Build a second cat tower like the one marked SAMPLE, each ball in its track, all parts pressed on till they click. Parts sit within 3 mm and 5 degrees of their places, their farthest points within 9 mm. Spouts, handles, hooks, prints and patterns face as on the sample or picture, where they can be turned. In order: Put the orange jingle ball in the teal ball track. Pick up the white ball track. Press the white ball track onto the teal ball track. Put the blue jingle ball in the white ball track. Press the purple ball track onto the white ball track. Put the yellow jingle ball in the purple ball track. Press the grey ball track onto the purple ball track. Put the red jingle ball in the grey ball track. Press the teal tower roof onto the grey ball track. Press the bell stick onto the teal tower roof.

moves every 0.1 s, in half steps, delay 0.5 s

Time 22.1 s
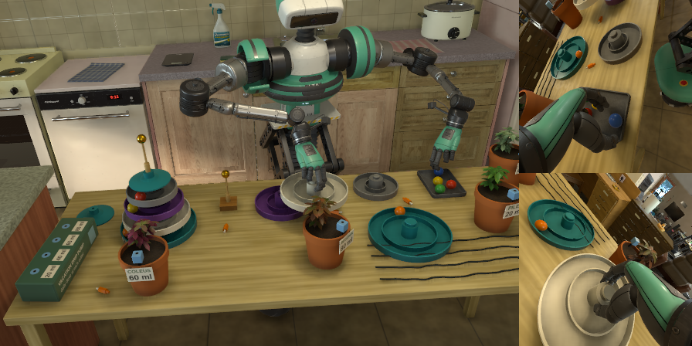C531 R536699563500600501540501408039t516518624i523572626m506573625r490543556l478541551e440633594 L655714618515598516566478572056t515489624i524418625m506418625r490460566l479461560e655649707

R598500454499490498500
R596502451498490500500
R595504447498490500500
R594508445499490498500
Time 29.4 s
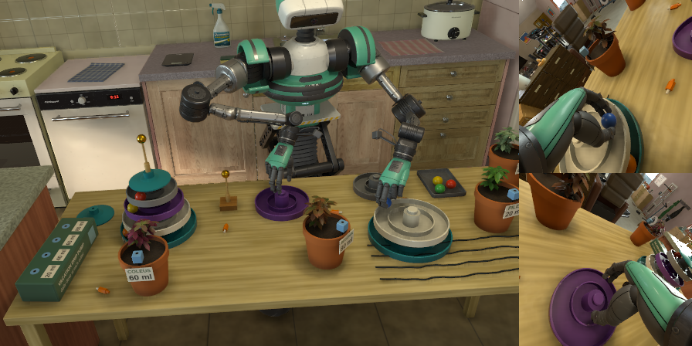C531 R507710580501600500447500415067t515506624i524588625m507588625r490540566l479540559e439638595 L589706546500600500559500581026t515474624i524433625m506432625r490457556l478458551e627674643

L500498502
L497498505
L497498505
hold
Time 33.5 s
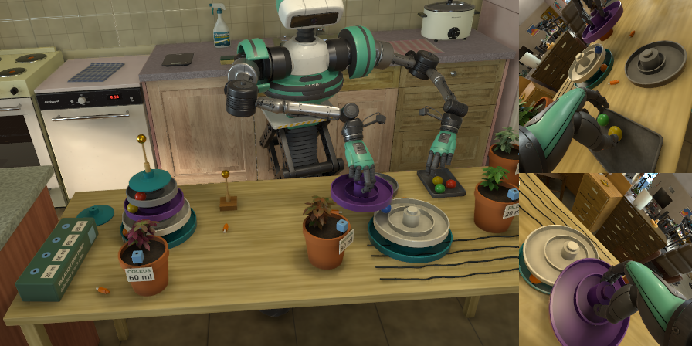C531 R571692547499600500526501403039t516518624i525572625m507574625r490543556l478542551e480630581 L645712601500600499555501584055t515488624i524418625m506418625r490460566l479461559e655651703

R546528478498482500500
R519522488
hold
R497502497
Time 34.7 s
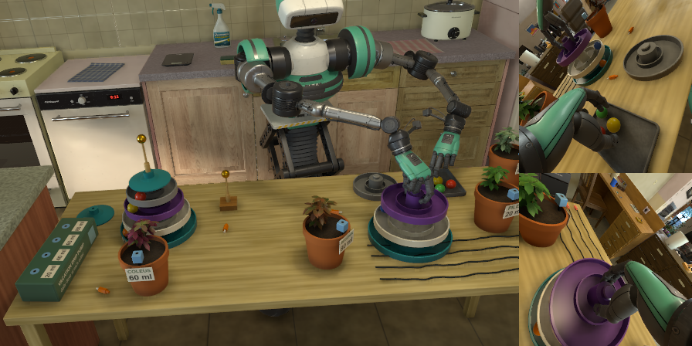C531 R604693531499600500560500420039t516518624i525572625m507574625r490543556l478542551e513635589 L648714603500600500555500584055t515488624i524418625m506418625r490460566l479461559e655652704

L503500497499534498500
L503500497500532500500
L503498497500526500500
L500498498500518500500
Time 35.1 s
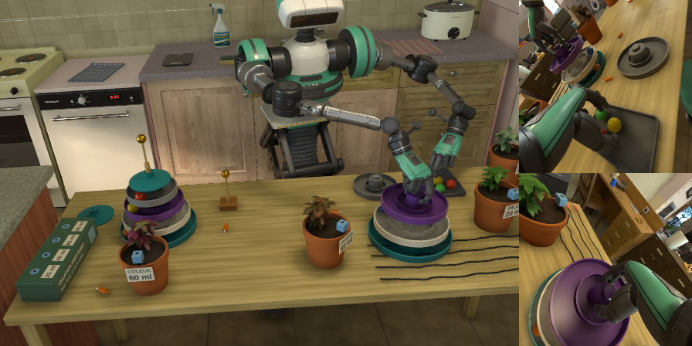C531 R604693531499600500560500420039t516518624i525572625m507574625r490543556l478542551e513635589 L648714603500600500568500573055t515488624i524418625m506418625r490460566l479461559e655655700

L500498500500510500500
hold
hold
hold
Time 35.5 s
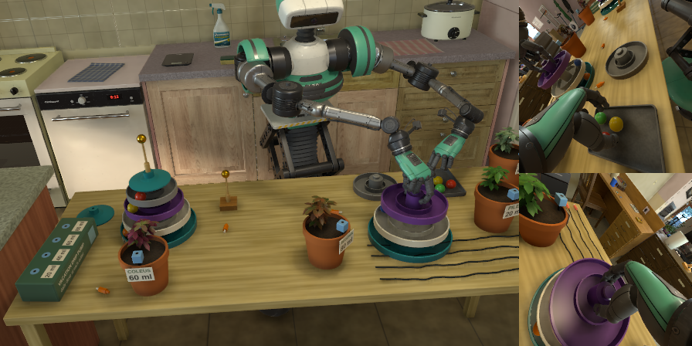C531 R604693531499600500560500420039t516518624i525572625m507574625r490543556l478542551e513635589 L649714602500600500585500553055t515488624i524418625m506418625r490460566l479461559e654660693

R498510500 L500524502502500500500t500494500i500505500m500505500
R498520500 L500544502
R498524500 L500542500t500494500i500505500m500505500
R500520500 L500528500t500496500i500505500m500505500
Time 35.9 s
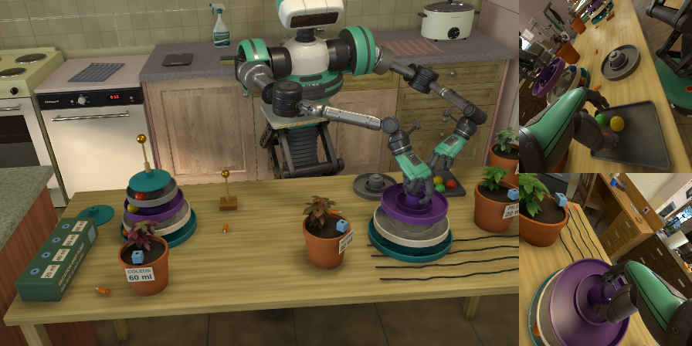C531 R604693531499600500560500420039t516518624i525572625m507574625r490543556l478542551e513635589 L649714602500600500589500546055t515488624i524418625m506418625r490460566l479461559e653661690

R500524500 L500516502t500496500i500505500m500505500
R500528500 L500508502t500496500i500505500m500505500
R498536501 Lt500496500i500505500m500505500
R498548500 Lt500496500i500505500m500505500
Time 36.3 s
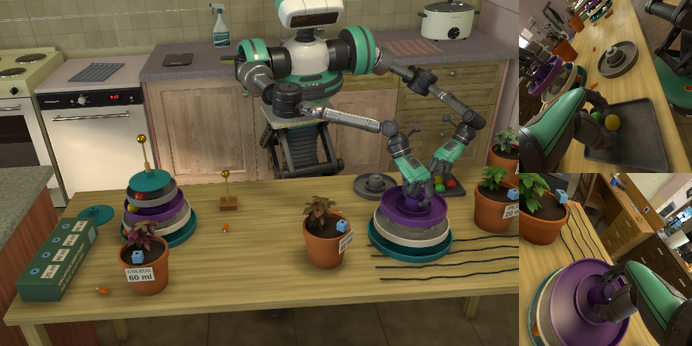C531 R603696531499600500560500420039t516518624i525572625m507574625r490543556l478542551e513637589 L649720602500600501589500546045t515483624i524423625m506423625r490460566l479461559e652663689

R498548500t503541485 Lt500496500i500505500m500505500
Lt499500500i500505500m500501500
Li500505500
Lt500494499i500501500m500503499
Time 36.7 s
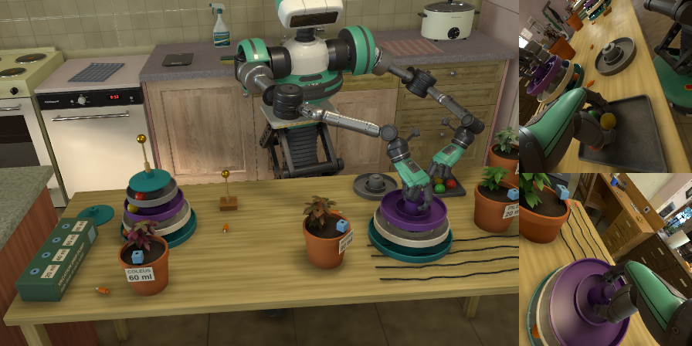C531 R603699531500600499560499420039t516518624i524572625m507573625r490543556l478542551e514638590 L649723602500600500589500546035t515478625i524429625m506429625r490460566l479461559e651665689

Lt501486497i499502499m500506498r500500498l500499498
Lt502485497i499504499m500507498r500500497l501500497
L504504493i499506498m500508498r500500497l501500497
L507506489r500500497l501499498
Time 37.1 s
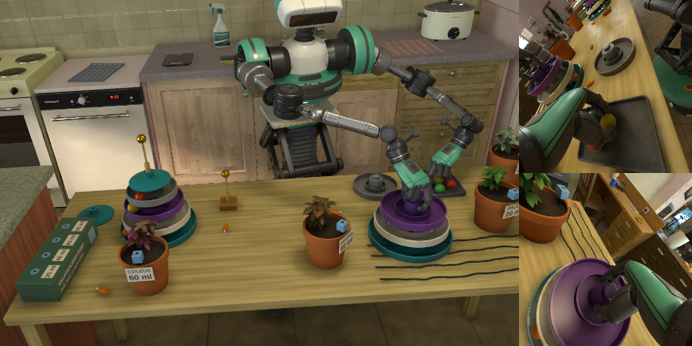C531 R604699531501600499560499420039t515518624i524571625m507573624r490543556l478542551e515639590 L649723603500600500589500546030t515477625i524434626m506431626r490460566l479461559e651665689

L507506489r500500497l500500498
L504506491t500486496r500500497l500500498
Lt500484496i499507498m499508497r500500497l500500498
Lt500483495i499508498m499509496r500499497l500499498
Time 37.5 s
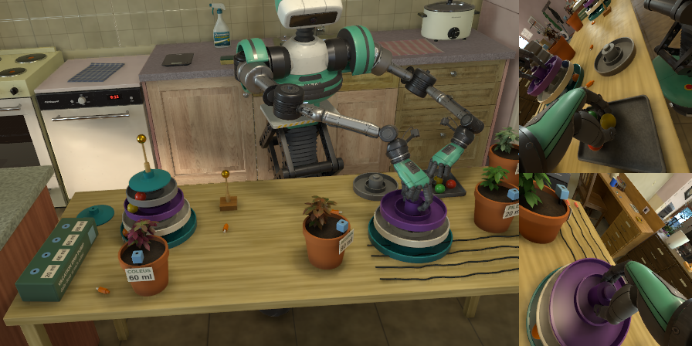C531 R604699531501600499560499420039t515518624i524571625m507573624r490543556l478542551e515639590 L649723603500600500589500546027t515475624i524434626m507432626r490460563l479461557e651665689

Rt504540487i497482495 Lt500482495m499510496l500499498
R498534500t501520496i499491498m499491498 L503490495
R498518500t500499500i501500500m500499500 L503462495r499499499l500499499
R498510500i500501500m500501500 L504432493
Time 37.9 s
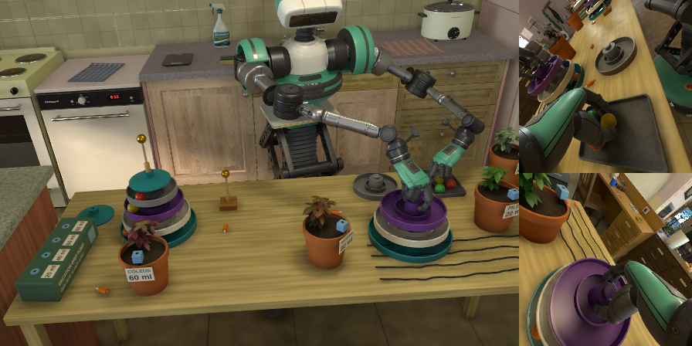C531 R604699531501600499560499420039t515518624i524571625m507573624r490543556l478542551e515639590 L649723602500600500589500546027t516475624i524434625m507432626r490460560l479460554e651666688

R498508501t500499500i500501500m501501500 L504408491500504500500e517464496
R498500501t500499500i500502500m500502500 L506396483r500499499l500499499
R498494501t500498500i500503500m500503500 L511396474500504500500
R500480502t500493500i499510500m500510500r500499502l500500502 L516414450
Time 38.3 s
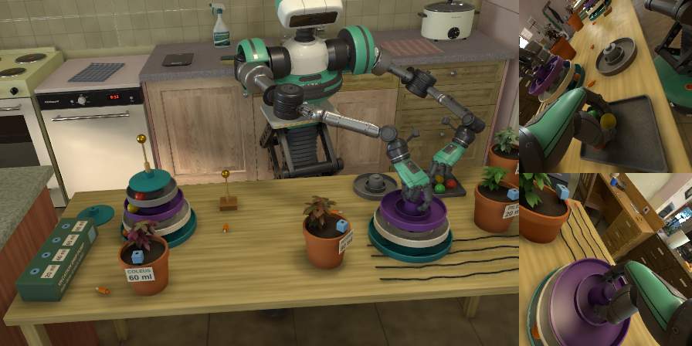C531 R604699531500600499560499420040t515517624i524572625m506573624r490543556l478542551e515639590 L650721602500600500589500546026t516475624i524435625m506433625r490459557l478459552e651665688

R500458500t500490500i499514500m500513500r500498506l501498505 L521440423500504500500
R496442509500496500500t500493500i499510500m500509500r500498504l501497504 L514466402
R491432527500492500500r500497504l501498504 L499484393500504498500
R485444554500490500500r500498504l500500503 L479494394500504498500
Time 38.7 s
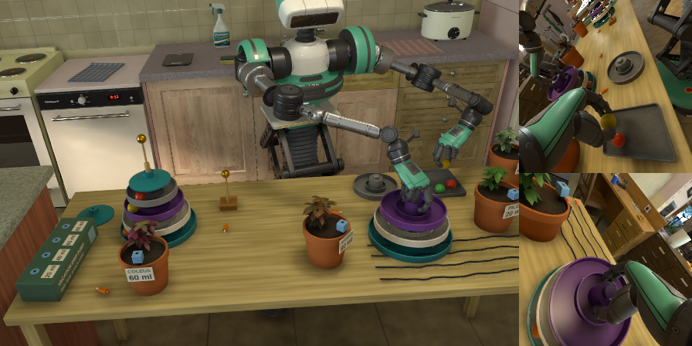C531 R603700531499600500560500420046t515514624i525575625m507576625r490543556l478542551e514639590 L651701599500600500590500544026t516475624i524435625m506433625r490458556l478458551e655659687

R478466581500488500500l500500503 L461494400499504498500
R475496595500488500500m500500501 L446494409499504498500
R476520597500488500500r500501502 L434494416499504498500
R481536596502486500500t500501500l500500501 L421498429499504498500
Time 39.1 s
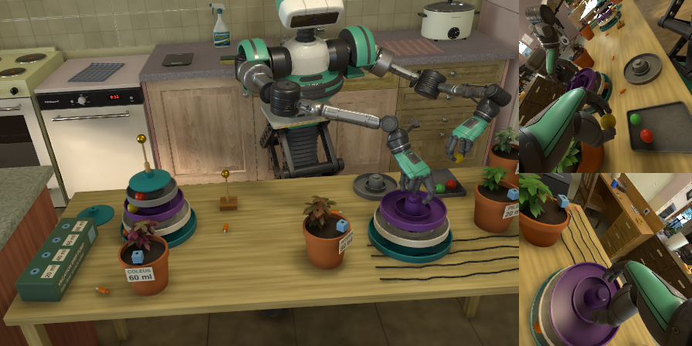C531 R603690533499600500561500421067t515506624i524588625m507588625r490541560l479540555e512635588 L654689582499600500591501542026t516475624i524435625m506433625r490458556l478458551e652659668

R481544594502486500500 L409500443
R484548593502486500500 L401504459498504500500
R484550591502488500500 L393506476e479520487
R486550589502488500500 L394512488500504500500
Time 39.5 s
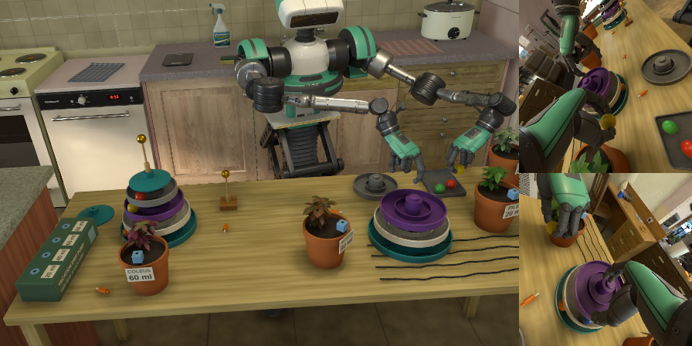C531 R599685550500600499568499427068t515505624i523588625m507588625r490539564l479539559e499629584 L645687561499600501592500538026t516475624i524435625m506433625r490458556l478458551e643654644

R488548590500486500500 L395520499500504502500
R492544591500486500500 L415526504
R494540591500488500500 L441532506500502502500
R498536578502490500500 L468526505
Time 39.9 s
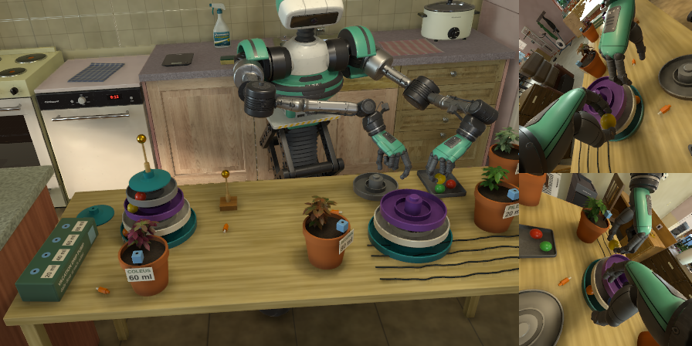C531 R595694571500600499575499434067t515506624i523588625m507588626r490540566l478539559e492632582 L625687549500600501593499536026t516475624i524435625m506433625r490458556l478458551e634654634

R497534553502492500500
R499524531500494500500
hold
L500500500
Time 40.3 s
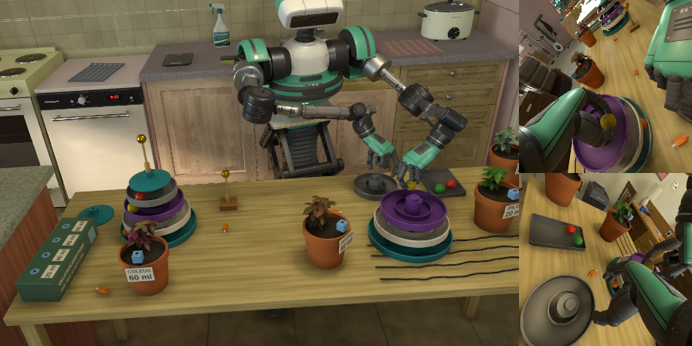C531 R592705590501600499581499441067t515506624i523588625m507588626r490540566l478539560e491637582 L604692549500600501594499534026t516475624i524435625m506433625r490458556l478458551e630660634

hold
hold
hold
hold
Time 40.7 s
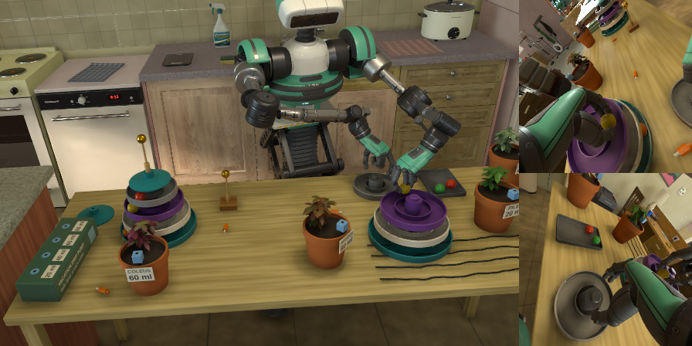C531 R592711601501600500584499446067t515506624i523588625m507588626r490540566l478539560e494641583 L602694549500600501594500533026t516475624i524435625m506433625r490458556l478458551e629662635

L497498503
L497496505
hold
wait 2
R499528504t500505501i500495501m500496500 L497516503t499488498i499506499m500506498
